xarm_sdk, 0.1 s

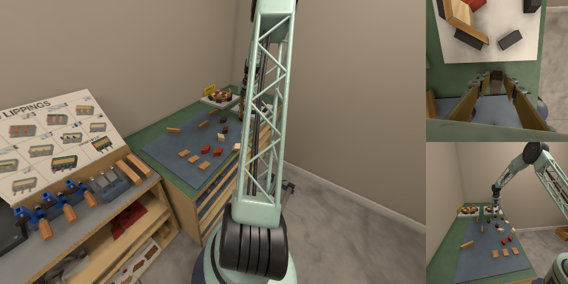R 433 -748 44, 0 0 -100, -98 18 0, 45. Base. Head -52 41. Camera 32 144 601, 47 -59 -66, -79 -62 0
arm.set_servo_cartesian([432.6, -748.1, 44.1, -180.0, 0.1, -100.2])
arm.set_gripper_position(220)
base.move(0.0, 0.0, 0.0)
head.move(-51.9, 41.0)

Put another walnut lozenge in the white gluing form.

arm.set_servo_cartesian([432.6, -748.1, 54.1, -180.0, 0.1, -100.2])
arm.set_gripper_position(239)
base.move(-0.1, 0.1, 0.0)
